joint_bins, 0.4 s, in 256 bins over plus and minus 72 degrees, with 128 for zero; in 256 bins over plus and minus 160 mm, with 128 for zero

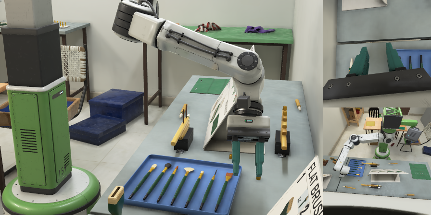R joints 82 94 -108 71 -120 66 84, 735 -558 926, 7 -61 -79, -99 -11 0, 40. Torso joints 409. Base. Camera 762 -1464 1373, -23 92 -32, 97 24 -1

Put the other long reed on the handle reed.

109 122 125 122 118 130 139 108 128 128 128 128
